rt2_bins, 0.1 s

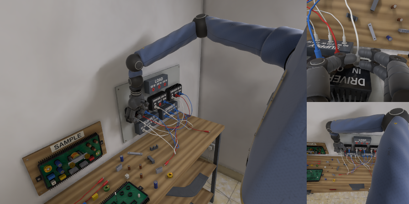R 822 -127 218, 17 -8 -98, 2 100 -8, 3, tips 0 -14 160, 15 10 161, -15 13 160. Base. Camera 113 538 750, 60 -70 -40, -77 -63 -6

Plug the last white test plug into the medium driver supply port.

0 128 128 128 128 128 128 233 128 127 127 128 128 128 128 129 128 128 128 128
